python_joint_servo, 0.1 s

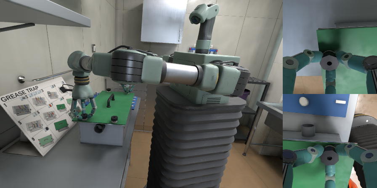R joints 99 82 -96 134 -123 111 58, 318 -375 175, 0 0 -100, -74 67 0, 24, tips 0 -20 145, 17 9 146, -17 11 146. L joints 96 5 -99 67 -113 103 -50, 569 -8 175, 0 1 -100, 20 -98 -1, 24, tips 0 19 146, 17 -11 146, -18 -9 146. Torso joints 432. Base. Camera 469 618 492, -24 -92 -32, -97 23 7
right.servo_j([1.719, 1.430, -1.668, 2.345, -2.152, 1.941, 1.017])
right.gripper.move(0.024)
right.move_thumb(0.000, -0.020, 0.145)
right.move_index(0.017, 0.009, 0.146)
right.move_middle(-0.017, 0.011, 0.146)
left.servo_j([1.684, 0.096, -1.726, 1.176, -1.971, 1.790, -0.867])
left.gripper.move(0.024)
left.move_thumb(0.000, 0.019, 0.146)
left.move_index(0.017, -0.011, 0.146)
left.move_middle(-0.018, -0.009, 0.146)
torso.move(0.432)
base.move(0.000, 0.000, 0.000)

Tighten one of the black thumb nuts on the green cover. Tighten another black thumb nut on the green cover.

right.servo_j([1.658, 1.429, -1.599, 2.343, -2.158, 1.953, 1.735])
right.gripper.move(0.009)
right.move_thumb(0.000, -0.003, 0.136)
right.move_index(-0.008, -0.001, 0.131)
right.move_middle(0.006, -0.004, 0.131)
left.servo_j([1.718, 0.090, -1.791, 1.176, -1.892, 1.732, -1.591])
left.gripper.move(0.010)
left.move_thumb(0.000, 0.001, 0.136)
left.move_index(-0.007, 0.004, 0.131)
left.move_middle(0.009, 0.002, 0.131)
